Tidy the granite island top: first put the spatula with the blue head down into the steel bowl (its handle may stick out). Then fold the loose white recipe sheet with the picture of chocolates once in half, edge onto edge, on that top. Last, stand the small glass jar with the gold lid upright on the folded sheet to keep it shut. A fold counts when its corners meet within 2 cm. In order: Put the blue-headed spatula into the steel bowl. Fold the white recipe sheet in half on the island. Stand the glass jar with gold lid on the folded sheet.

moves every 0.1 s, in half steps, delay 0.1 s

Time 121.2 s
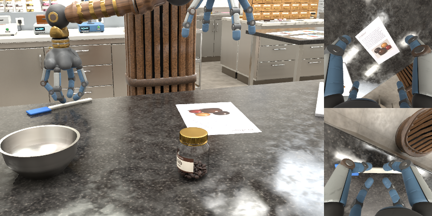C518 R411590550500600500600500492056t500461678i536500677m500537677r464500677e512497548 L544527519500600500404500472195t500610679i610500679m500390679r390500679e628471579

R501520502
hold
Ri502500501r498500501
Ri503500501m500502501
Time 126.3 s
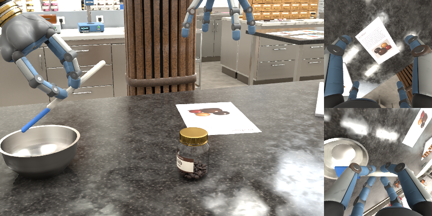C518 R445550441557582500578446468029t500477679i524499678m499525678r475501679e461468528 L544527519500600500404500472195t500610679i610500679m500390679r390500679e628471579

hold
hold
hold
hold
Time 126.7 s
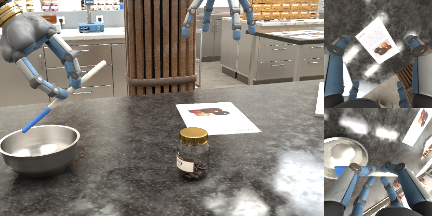C518 R446550441558582499577445468029t500477679i524499678m499525678r475501679e461468528 L544527519500600500404500472195t500610679i610500679m500390679r390500679e628471579

hold
hold
Ri495503498m504495498
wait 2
R503512505
R501532506
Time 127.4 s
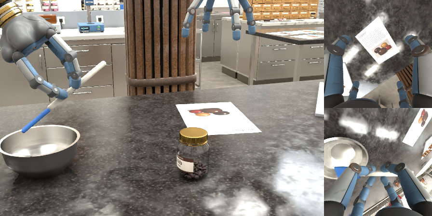C518 R446551441558582499577445468029t500477679i524499678m500525678r475501679e461469528 L544527519500600500404500472195t500610679i610500679m500390679r390500679e628471579

R502550508
R501558509
R501558509
R501550506
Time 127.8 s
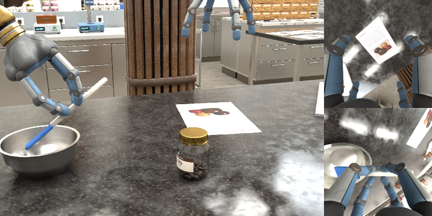C518 R445564442558582499577445468029t500477679i524499678m500525678r475501679e460476528 L544527519500600500404500472195t500610679i610500679m500390679r390500679e628471579

R501538506
R501528506
R500522504
R502518503
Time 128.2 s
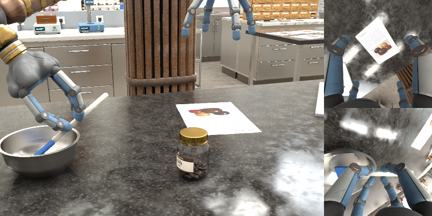C518 R446571442558582499577445468029t500477679i524499678m500525678r475501679e458481528 L544527519500600500404500472195t500610679i610500679m500390679r390500679e628471579

R500510504
R500502504
hold
hold
hold
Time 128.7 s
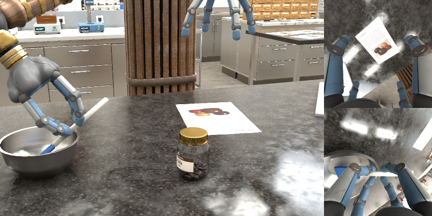C518 R445573442558582499577445468029t500477679i524499678m500525678r475501679e458482528 L544527519500600500404500472195t500610679i610500679m500390679r390500679e628471579

hold
hold
R503496505
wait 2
R502498503
hold
Rt500503499i498502499m502497499r505498498
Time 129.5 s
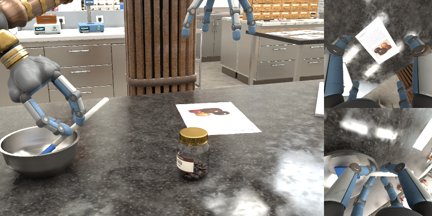C518 R446573442558582499577445468029t500477679i524499678m500525678r475501679e458481528 L544527519500600500404500472195t500610679i610500679m500390679r390500679e628471579

Rt500499500i499500500m500499500r501500500
Ri501500500m500501500r499500500
Rt500498500i502500500m500502500r498499500
Rt500498500i503501500m501503500r498499500
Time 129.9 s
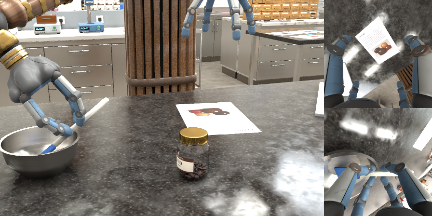C518 R446573442558582499577445468030t500476679i525499679m499526679r474502680e458482528 L544527519500600500404500472195t500610679i610500679m500390679r390500679e628471579

Rt500497500i504501500m501503500r497499500
Rt500490500i509501500m501508500r492499499
Rt500490500i509500500m500509500r492499499
Rm500506500
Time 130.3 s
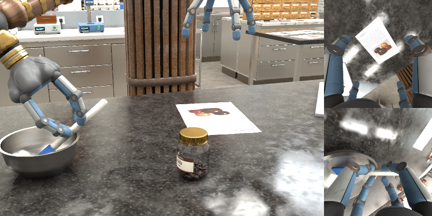C518 R446573442558582499577445468043t500469679i531500678m500531679r468501679e458482528 L544527519500600500404500472195t500610679i610500679m500390679r390500679e628471579

hold
Rr499500500
hold
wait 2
R496480505t500495499i505500500m500506500r495500500
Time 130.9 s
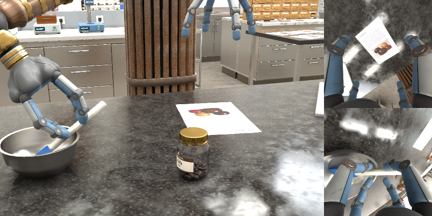C518 R446573442558582499577445468052t500464679i536500678m500536679r464500679e458482528 L544527519500600500404500472195t500610679i610500679m500390679r390500679e628471579

R487460505t500489499i511500500m500511500r489500500
R480444505t500487500i513500500m500513500r487500500
R477438504
R479446503
